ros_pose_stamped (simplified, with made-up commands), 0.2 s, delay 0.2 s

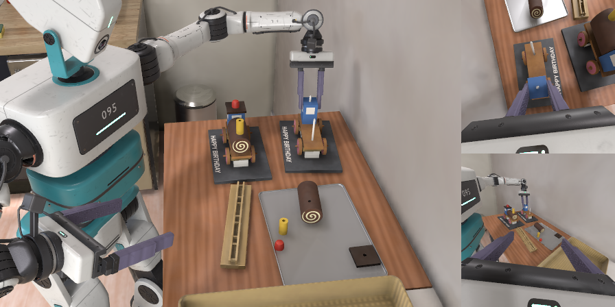R 400 -222 319, 21 91 -35, 98 -21 4, 128. L 407 593 121, 16 -31 -94, -88 -47 0, 44. Base. Camera 846 -671 929, -40 69 -60, 87 49 -2
right_pose: {position: {x: 0.4000, y: -0.2219, z: 0.3192}, orientation: {x: -0.631, y: -0.524, z: -0.455, w: 0.346}}
right_gripper: {position: 0.1280}
left_pose: {position: {x: 0.4068, y: 0.5935, z: 0.1213}, orientation: {x: 0.844, y: -0.506, z: 0.152, w: 0.091}}
left_gripper: {position: 0.0440}
base: {forward: 0.0000, left: 0.0000, turn_left: 0.000}

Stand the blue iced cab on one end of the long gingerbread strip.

right_pose: {position: {x: 0.4001, y: -0.2217, z: 0.3192}, orientation: {x: -0.631, y: -0.524, z: -0.455, w: 0.346}}
left_pose: {position: {x: 0.4068, y: 0.5934, z: 0.1203}, orientation: {x: 0.844, y: -0.506, z: 0.152, w: 0.092}}
left_gripper: {position: 0.0571}
